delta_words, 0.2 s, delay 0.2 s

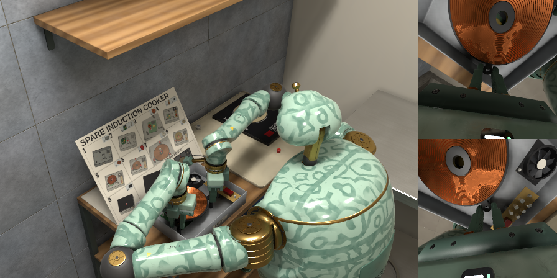R 25 1023 1020, -4 100 -1, -6 1 100, 19. L -81 1024 903, 1 100 5, 98 0 -20, 19. Base. Camera 1079, 1 61 79, 100 -1 0

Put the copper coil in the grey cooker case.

R down 13 near 1 ccw 1 close 18 L right 1 down 13 tipaway 0 close 19 B500500500
